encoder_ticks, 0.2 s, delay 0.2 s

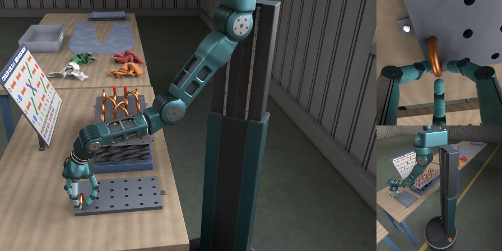R joints 41 34 52 -23 -61 -113, 479 -350 39, 20 13 -97, 11 98 16, 30, tips 0 -23 152, 20 12 152, -20 11 153. Torso joints 821. Base. Camera 1291 360 869, -82 -34 -46, -40 92 3
2512,2430,2636,1784,1350,762,30,0,-23,152,20,12,152,-20,11,153,821,0,0,2048

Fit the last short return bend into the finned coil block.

2516,2428,2637,1787,1355,754,20,0,-19,152,16,10,152,-15,8,152,821,0,0,2048
